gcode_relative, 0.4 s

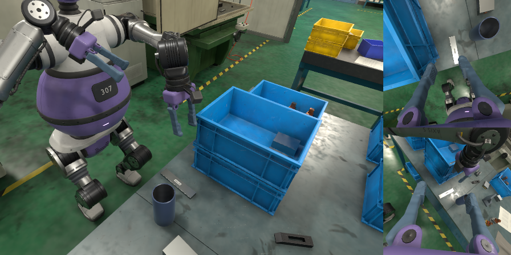R 433 -114 387, 65 47 -60, 66 -74 13, 85. L 621 -56 250, 24 -2 -97, -8 -100 0, 48. Camera 917 -476 669, -42 65 -64, 81 59 6

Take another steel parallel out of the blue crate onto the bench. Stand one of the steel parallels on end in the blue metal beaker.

T1 G91 G1 X64.2 Y7.7 Z-37.4 A-2.2 B9.0 C-14.4 S73.0
T2 G91 G1 X34.8 Y58.5 Z55.4 A-0.3 B-1.8 C2.3 S48.1
